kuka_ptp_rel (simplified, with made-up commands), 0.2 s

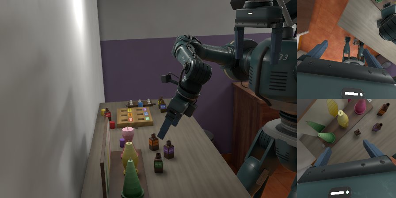R joints 105 -5 -104 67 86 -97 -60, 533 10 199, 28 -36 -89, -78 -63 1, 100. L joints 144 42 -108 90 -50 109 -131, 395 222 435, 0 0 -100, 0 -100 0, 110. Torso joints 366. Base. Camera 970 809 554, -41 -87 -27, -90 43 -4

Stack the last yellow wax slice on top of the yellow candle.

END
